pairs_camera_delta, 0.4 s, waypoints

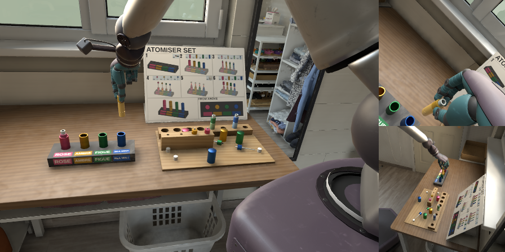R -198 -87 751, -9 85 52, -40 -51 76, 9, tips 15 36 124, 23 60 126, 5 59 125, -10 42 56, -22 41 51. Camera 479, 7 -88 -47

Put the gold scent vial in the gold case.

position x=-105 y=+42 z=-20 rotation rx=+0.1 ry=-6.5 rz=-3.5 grip=-9 thumb thumb_x=+2 thumb_y=+16 thumb_z=-6 index index_x=-1 index_y=-10 index_z=-3 middle middle_x=+0 middle_y=-6 middle_z=-3 ring ring_x=+0 ring_y=+0 ring_z=+0 little little_x=+1 little_y=-1 little_z=+1
